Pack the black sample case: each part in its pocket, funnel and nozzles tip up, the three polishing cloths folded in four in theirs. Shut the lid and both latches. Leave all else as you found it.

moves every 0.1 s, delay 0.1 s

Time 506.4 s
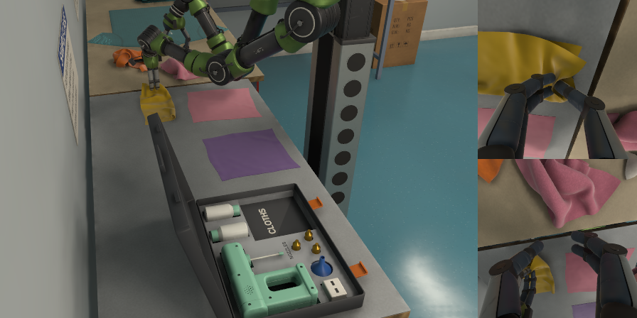C535 R432688730502600500598498519042t500470646i512529646m488529646e498695700 L412712689499600504470496595000t500504645i512489647m488489647e488662619

L499511512
L500510510504500502500
L500509508
L500509506504500501500
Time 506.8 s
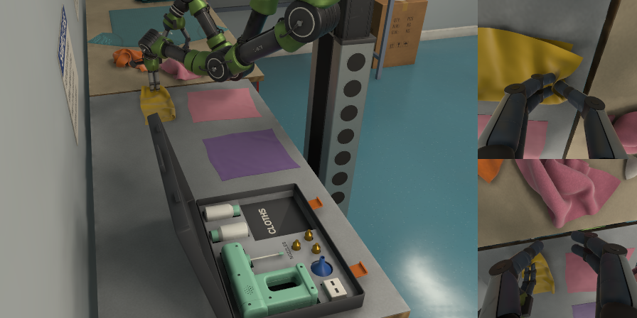C535 R432688730502600500598498519042t500470646i512529646m488529646e498695700 L411715693498600507471493595000t500504645i512489647m488489647e487660621

L500508505504500501500
L500507503
L500505502502500501500
hold
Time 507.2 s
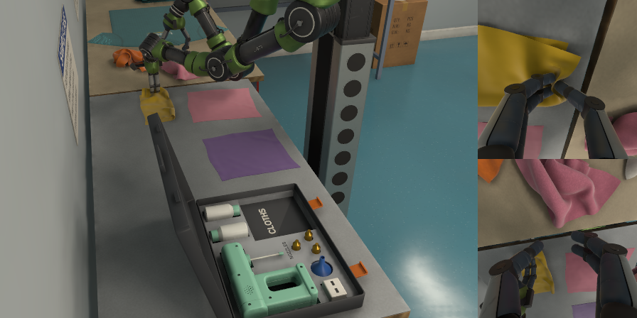C535 R432688730502600500598498519042t500470646i512529646m488529646e498695700 L410718695497599511471489595000t500504645i512489647m488489647e487660621

hold
hold
hold
L502499498
L502499497499500500500
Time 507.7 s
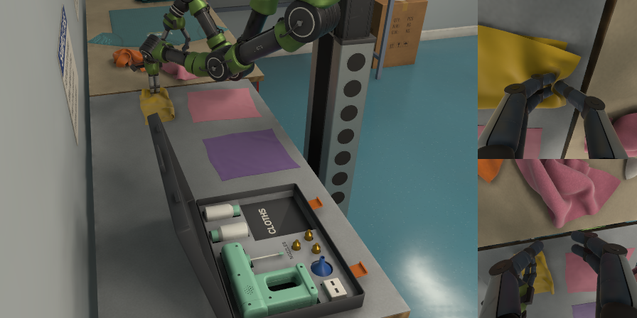C535 R432688730502600500598498519042t500470646i512529646m488529646e498695700 L410719696496599512471488595000t500504645i512489647m488489647e487659621

L502499496
L502499495498500499500
L503499494497500499500
L503499493497500499500
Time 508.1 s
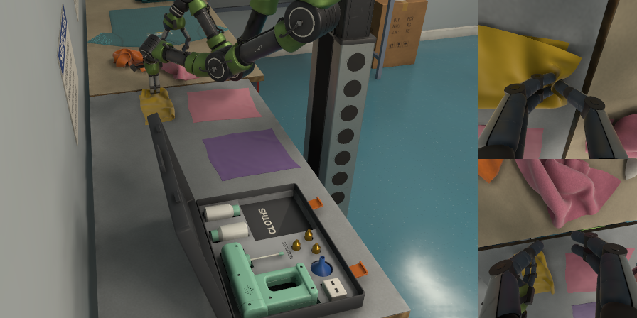C535 R432688730502600500598498519042t500470646i512529646m488529646e498695700 L410719695497599511471489595000t500504645i512489647m488489647e487660621

L503499494497500499500
L502500495
hold
hold
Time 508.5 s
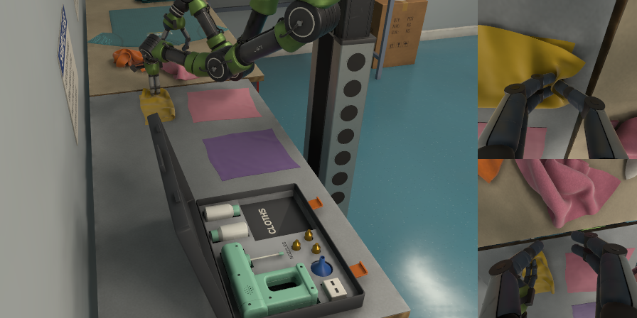C535 R432688730502600500598498519042t500470646i512529646m488529646e498695700 L411719693498600507471492595000t500504645i512489647m488489647e487660621

hold
Lt500509500i500500499m500500499
Lt500520500i500491499m500491499
Lt500528499i500483499m500482499
Lt500517500i500486500m500485500
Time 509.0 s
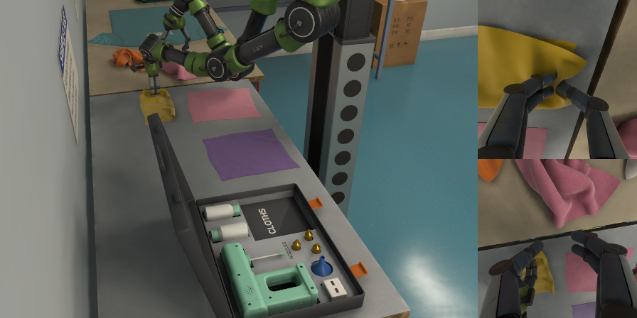C535 R432688730502600500598498519042t500470646i512529646m488529646e498695700 L411720693498600507471493595007t500512645i512488646m488488646e487660621

Lt500506500m500492500
hold
Lt500497500i500503500m500503500
Lt500492498i500508499m500507499
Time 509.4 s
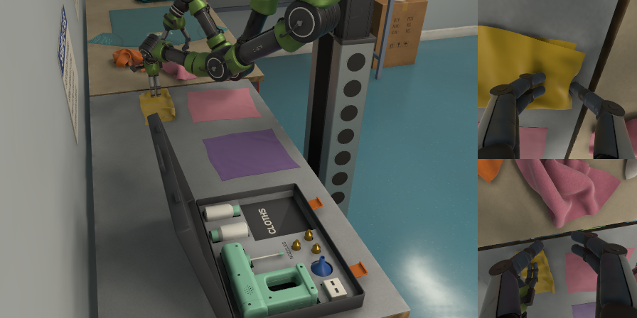C535 R432688730502600500598498519042t500470646i512529646m488529646e498695700 L411720693498600507471493595036t500527645i512474646m488474646e487660621

Lt500487496i500512497m500511497
Lt500491498i500508498m500508498
Lt500497500i500504500m500504500
Lt500510503i500490502m500491502
